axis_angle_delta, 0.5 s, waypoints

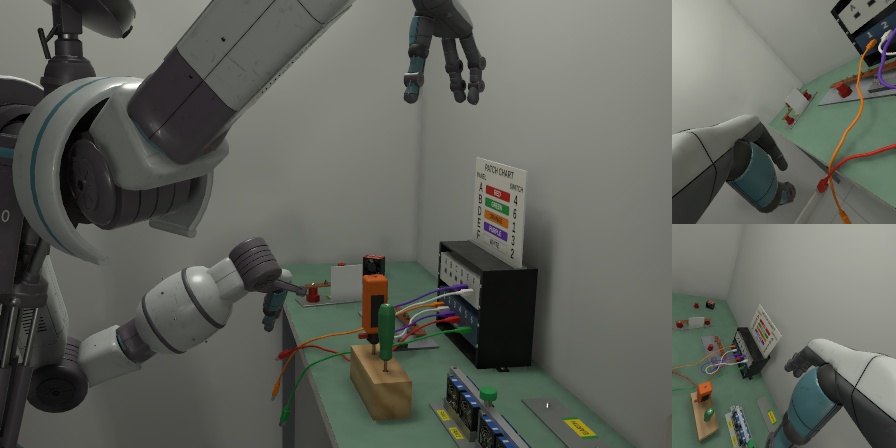R 500 -334 1457, 0 0 -100, 100 0 0, 119, tips 21 -14 152, 30 130 154, 6 130 155. L 583 152 951, 18 34 -92, -81 -48 -34, 11, tips 21 -36 153, 23 -80 155, 8 -55 93. Base. Camera -442 -1000 1470, 72 67 -19, 69 -73 2

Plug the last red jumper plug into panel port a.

right position: 0.1 0.1 0.0; rotation: -0.35 0.94 -0.01 0.1
left position: 2.5 -0.3 -7.8; rotation: -0.41 0.50 0.76 3.9; gripper: 1.1; thumb: 0.0 0.0 0.0; index: 0.0 0.0 0.0; middle: 0.0 0.0 0.0
base: 0.0 0.0 0.0
